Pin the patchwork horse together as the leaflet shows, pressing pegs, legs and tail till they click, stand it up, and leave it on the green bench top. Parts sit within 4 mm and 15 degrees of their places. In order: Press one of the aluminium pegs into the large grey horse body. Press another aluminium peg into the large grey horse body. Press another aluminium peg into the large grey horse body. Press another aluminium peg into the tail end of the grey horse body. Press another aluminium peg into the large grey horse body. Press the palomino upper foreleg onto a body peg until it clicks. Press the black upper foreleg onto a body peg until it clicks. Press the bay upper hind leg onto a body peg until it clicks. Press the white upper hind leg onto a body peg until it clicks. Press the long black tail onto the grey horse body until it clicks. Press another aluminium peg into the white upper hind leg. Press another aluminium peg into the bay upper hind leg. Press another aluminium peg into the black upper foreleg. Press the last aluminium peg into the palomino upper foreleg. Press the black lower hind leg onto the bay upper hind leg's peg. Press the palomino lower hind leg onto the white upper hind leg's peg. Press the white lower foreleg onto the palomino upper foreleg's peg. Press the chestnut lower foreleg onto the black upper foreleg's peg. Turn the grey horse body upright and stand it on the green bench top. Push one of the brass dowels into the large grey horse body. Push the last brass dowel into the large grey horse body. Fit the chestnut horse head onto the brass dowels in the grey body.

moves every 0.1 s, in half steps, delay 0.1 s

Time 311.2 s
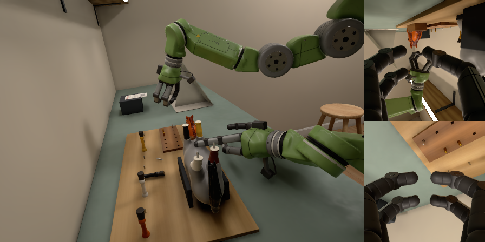C522 R477563443467594512466500406015t519485630i518516630m482515630r482485630e569529421 L522570381440521577421494439021t518504645i518467647m482467646r482609622e636560320

R500574496
R500556496
R500540496
R500524498500498500500
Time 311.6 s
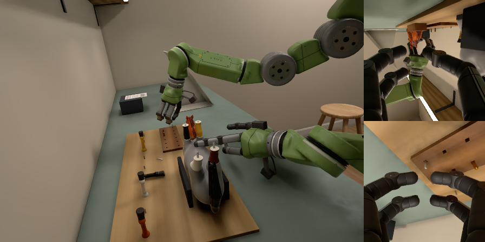C522 R477579443467593512466500406015t519485630i518516630m482515630r482485630e572535420 L522570381440521577421494439021t518504645i518467647m482467646r482609622e636560320

R500514498
hold
hold
hold
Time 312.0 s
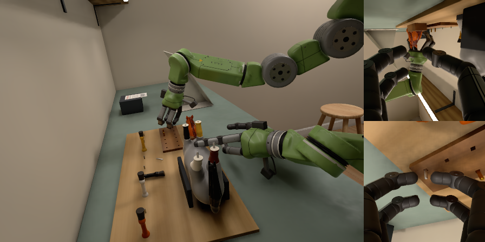C522 R477583443466593512467500406015t519485630i518516630m482515630r482485630e572536420 L522570381440521577421494439021t518504645i518467647m482467646r482609622e636560320

hold
R500500498
R500500496
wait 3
Rt500506500i500495500m500495500r500505500
R498502498
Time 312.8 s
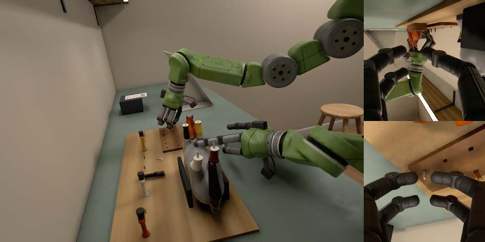C522 R477583443466593512467500406015t519485630i518516630m482515630r482485630e572536420 L522570381440521577421494439021t518504645i518467647m482467646r482609622e636560320

R496502498m500495500
Rt500503500i500495500m500495500r500505500
Rt500503500i500495500m500495500r500505500
Rt500503500m500495500
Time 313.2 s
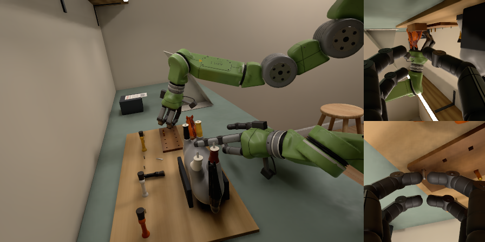C522 R476583442466593512467500406004t519491630i518511630m482510631r482490630e572536420 L522570381440521577421494439021t518504645i518467647m482467646r482610622e636560320

Rt500499500i500499500m500499500r500501500
Rt500502498i500495497m500495497r500504497
Rt500506495i500489493m500491493r500510493
Rt500509494i500487491m500487491r500513491
